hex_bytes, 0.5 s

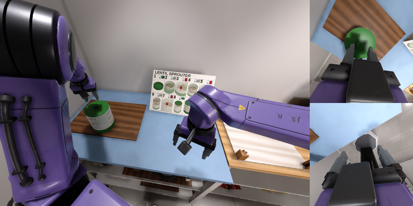R 125 392 198, 0 100 0, 88 0 -47, 94. L -337 383 472, -9 96 27, 95 0 33, 41. Base. Camera 630, 0 67 75, 100 0 0

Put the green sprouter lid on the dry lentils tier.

8008008008008008000005E17F46517FF808801588800800800
